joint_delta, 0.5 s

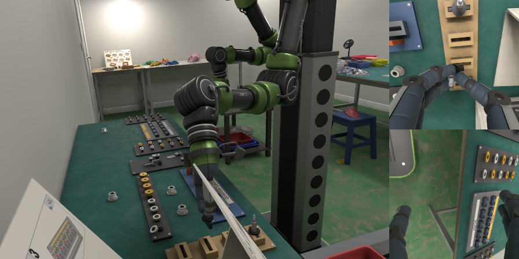R joints -8 -46 143 0 -109 0, 225 -200 122, 47 6 -88, 87 12 47, 126, tips 0 -75 146, 12 74 147, -12 74 147. L joints 27 15 87 -31 -77 -129, 522 505 97, 0 0 -100, 22 98 0, 0, tips 0 10 145, 12 -7 147, -12 -8 147. Torso joints 702. Base. Camera 706 1006 450, -30 -90 -31, -94 33 -6

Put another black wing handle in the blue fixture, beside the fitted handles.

Ri500500500m500500500 L388375689466380559501t500499499i500501499m500501499 B500500500
